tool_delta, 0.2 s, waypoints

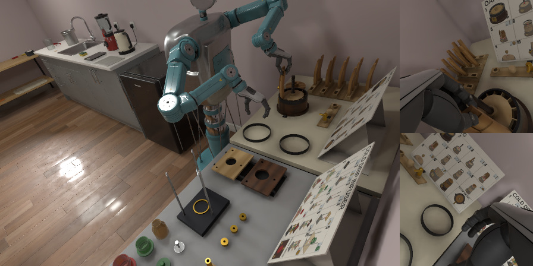R 131 613 887, 0 100 0, 86 0 -50, 59, tips 15 10 124, 24 84 125, 6 84 125. L 324 572 1159, 0 100 0, -98 0 -21, 6, tips 15 -37 124, 24 -57 125, 6 -58 125. Base. Camera 1575, -13 60 79, 98 21 0

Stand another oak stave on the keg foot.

R500500500500500500501t500500500i500501500m500500500 L500500501500500500503t500502499i500498500m500498500 B500500500
